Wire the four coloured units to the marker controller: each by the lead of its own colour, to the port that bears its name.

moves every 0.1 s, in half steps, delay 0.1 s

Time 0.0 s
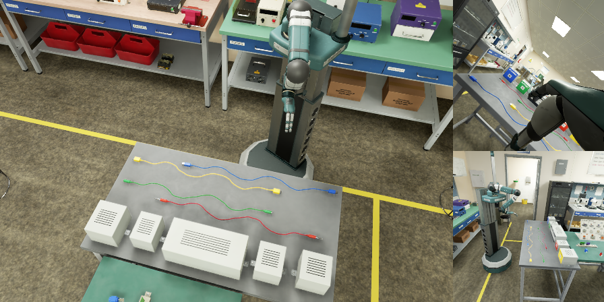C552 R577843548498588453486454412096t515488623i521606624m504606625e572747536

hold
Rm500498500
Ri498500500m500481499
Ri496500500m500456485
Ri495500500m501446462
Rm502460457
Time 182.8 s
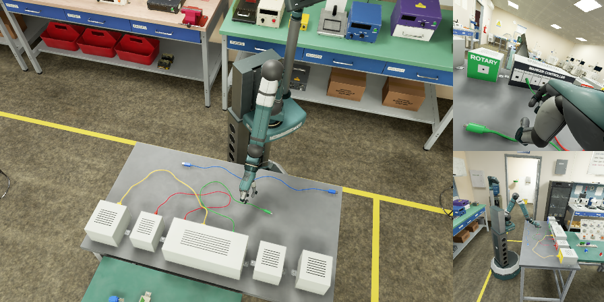C552 R530871457520591462437482424015t517526607i517568608m506544574e548754544

R594526486514468507500
R560516491509480505500
R525506496
R507500498
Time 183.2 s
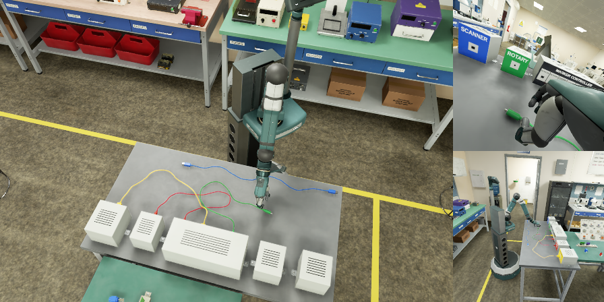C552 R545876456521594474452487413015t517526607i517568608m506544574e552755540

hold
hold
R503500499500500500500
hold
R503500499
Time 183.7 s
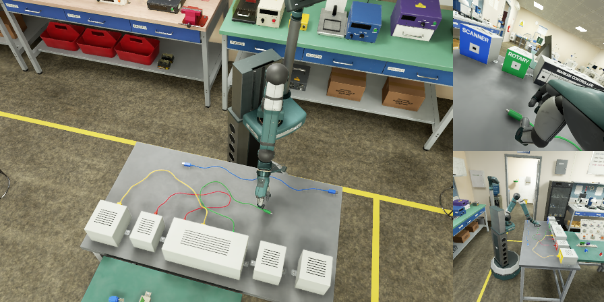C552 R546876455522594474452487413015t517526607i517568608m506544574e552755540

hold
hold
hold
R505514485511498500500
R508530471520496498500
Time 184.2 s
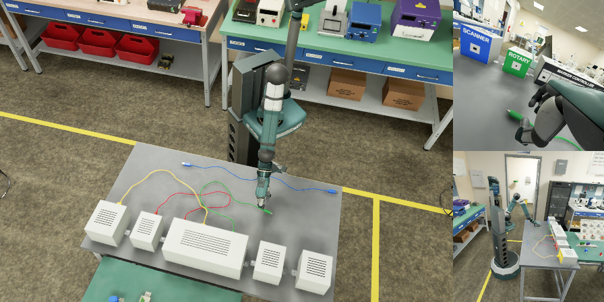C552 R546876455522594474452487413015t517526607i517568608m506544574e552755540

R507534473520496498500
R506528483513498498500
R503522492507498498500
R501522496
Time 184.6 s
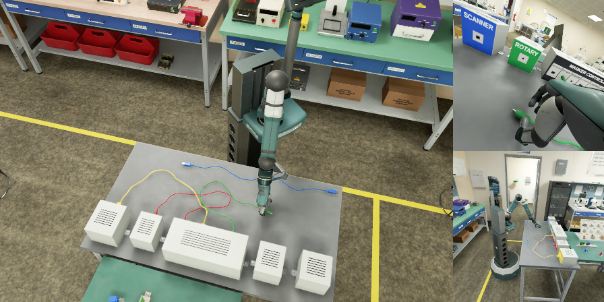C552 R548882451524596487454499411015t517526607i517568608m506544574e552759533

R500522500
R501518503500500500500
R501512503
hold
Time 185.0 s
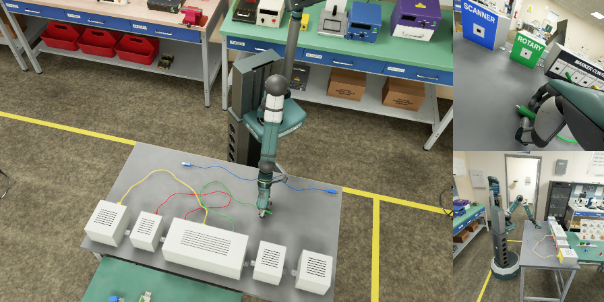C552 R548887451524596488455500411015t517526607i517568608m506544574e551761529

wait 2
Rt500499500
Rt501505500i501495500
hold
Ri500495500
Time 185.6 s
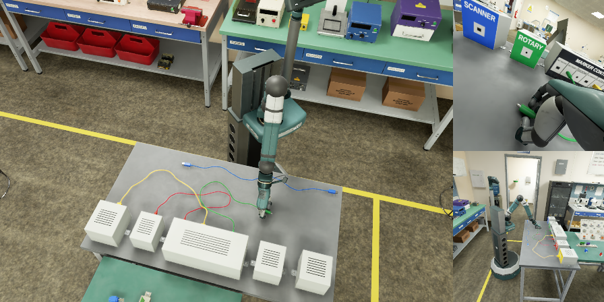C552 R548887451524596488455500411012t517528606i518566608m506544574e551762529

Rt500502500i500495500
Ri500495500
Rt500502500i501495500
Rt500503500i501495500
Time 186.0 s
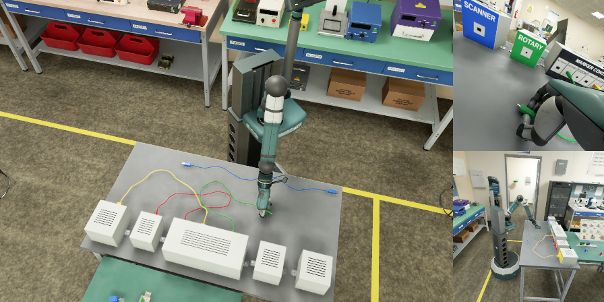C552 R548887451524596488455500411005t518532606i518560608m506544574e551762529

Ri500499500
Rt500501499i500498499
Rt500502498i500497497m500500497
hold
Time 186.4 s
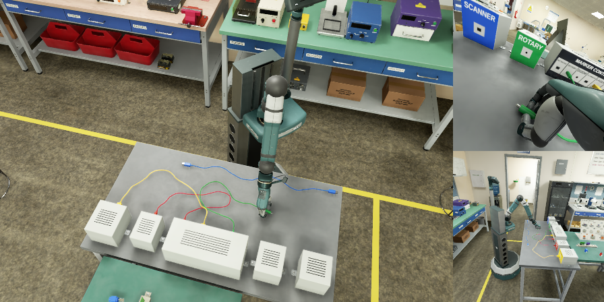C552 R548887451524596488455500411004t518532606i518558608m506544574e551762529

Rt500503498i501495498m500500497
Rt500502499i501496499m500500497
Rt500501500i500497500m500500497
Ri500497499m500500497
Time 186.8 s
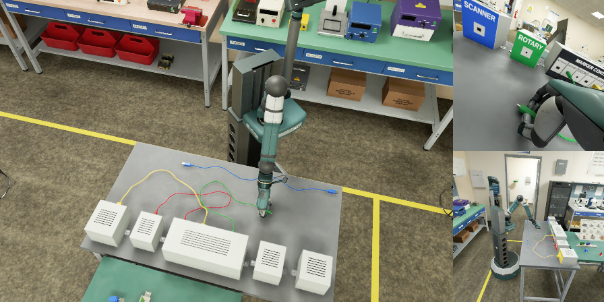C552 R548887451524596488455500411002t518533606i519558608m506544569e551762529

hold
hold
R497500501
hold
hold
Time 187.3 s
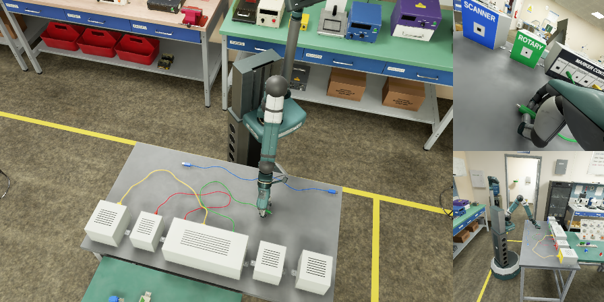C552 R548887451524596488455500411003t518533606i518558608m506544567e551762529

hold
R500502500494512492500
R500502500489522483500
R499502502486526478500
